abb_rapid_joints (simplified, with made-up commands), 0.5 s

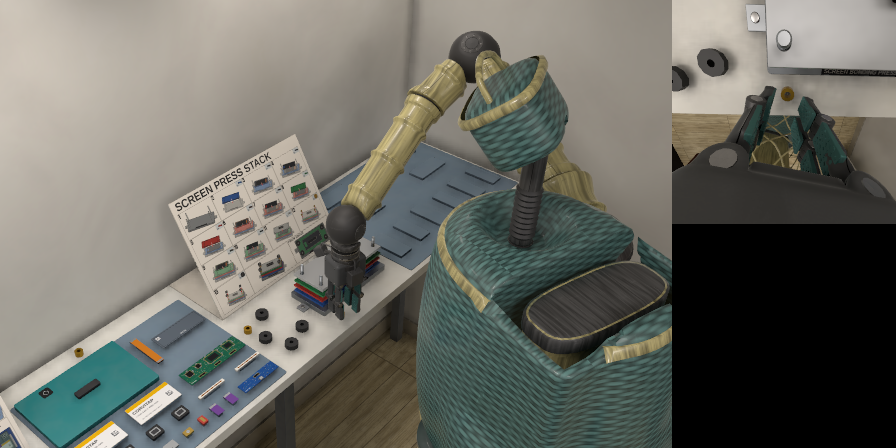R joints 115 12 60 128 96 57 106, 455 97 46, 0 0 -100, 5 -100 0, 33. Torso joints 643. Base. Camera -717 855 1306, 68 -43 -59, -52 -85 1
MoveAbsJ [114.9,11.8,60.3,128.3,95.9,56.9,105.7], v10, fine, tool0;
g_MoveTo 32.6;
Set_torso [643.3];
Set_base [0.0,0.0,0.0];

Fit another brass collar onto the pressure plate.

MoveAbsJ [113.1,10.7,58.3,127.8,93.0,55.6,107.0], v60, fine, tool0;
